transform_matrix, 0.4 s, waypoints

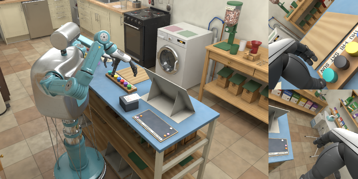R 489 -231 488, 0 0 -100, 100 0 0, 96, tips 15 -12 123, 21 106 124, 4 106 125. L 196 545 114, 0 0 -100, -82 -57 0, 46, tips 15 -16 124, 24 -77 125, 6 -77 126. Base. Camera 703 -1304 1090, -12 83 -55, 99 15 0
right matrix: -0.001 1.000 0.000 0.489 1.000 0.001 0.002 -0.231 0.002 0.000 -1.000 0.488; gripper: 0.096; thumb: 0.015 -0.012 0.123; index: 0.021 0.106 0.124; middle: 0.004 0.106 0.125
left matrix: 0.568 -0.823 0.000 0.196 -0.823 -0.568 0.003 0.545 -0.002 -0.002 -1.000 0.114; gripper: 0.046; thumb: 0.015 -0.016 0.124; index: 0.024 -0.077 0.125; middle: 0.006 -0.077 0.126
base: 0.000 0.000 0.000

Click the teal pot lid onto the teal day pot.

right matrix: -0.001 1.000 -0.001 0.489 1.000 0.001 0.002 -0.231 0.002 -0.001 -1.000 0.487
left matrix: 0.567 -0.824 0.001 0.197 -0.824 -0.567 0.002 0.545 -0.001 -0.002 -1.000 0.131; gripper: 0.047; middle: 0.006 -0.078 0.125
